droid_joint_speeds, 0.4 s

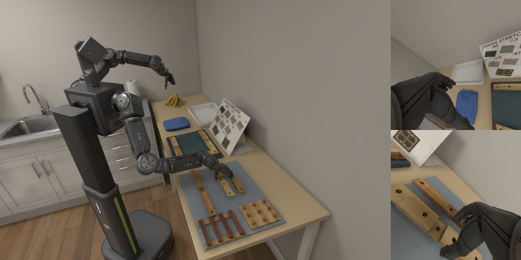R joints -33 29 40 91 36 -45 11, 253 -611 874, 0 0 -100, 74 -67 0, 61, tips 13 2 105, 17 76 105, 4 76 106, -11 76 102, -23 75 92. L joints 122 1 -111 82 88 -69 82, 551 -91 1277, 0 0 -100, -100 0 0, 81, tips 13 10 103, 18 -89 104, 3 -90 105, -11 -90 102, -24 -88 86. Torso joints 884. Base. Camera -558 -986 1682, 74 48 -48, 50 -86 -8

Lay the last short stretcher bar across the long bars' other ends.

[0.03, -0.01, -0.02, -0.04, -0.02, 0.02, 0.00, 0.25, 0.000, 0.004, 0.000, 0.000, -0.004, 0.000, 0.000, -0.004, 0.000, 0.000, 0.000, 0.000, 0.001, -0.006, 0.002, 0.00, 0.00, 0.00, 0.00, 0.00, 0.00, 0.00, 0.00, 0.000, 0.000, 0.000, 0.000, 0.000, 0.000, 0.000, 0.000, 0.000, 0.000, 0.000, 0.000, 0.000, 0.000, 0.000, 0.000, 0.000, 0.000, 0.000]
